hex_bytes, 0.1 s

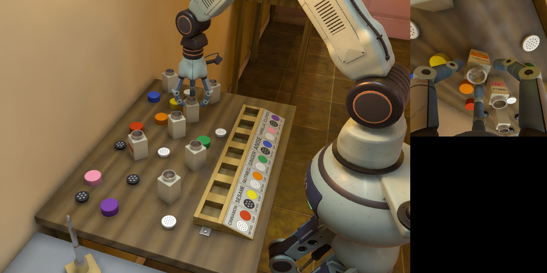R -17 642 1017, 1 100 0, 2 0 -100, 57, tips 0 -37 147, 31 18 147, -31 18 147. Base. Camera 1570, 2 61 79, 100 -4 0

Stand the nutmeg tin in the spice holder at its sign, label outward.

7FF7FF823800800800ABD8008128007EB7F68008157F6800800800800
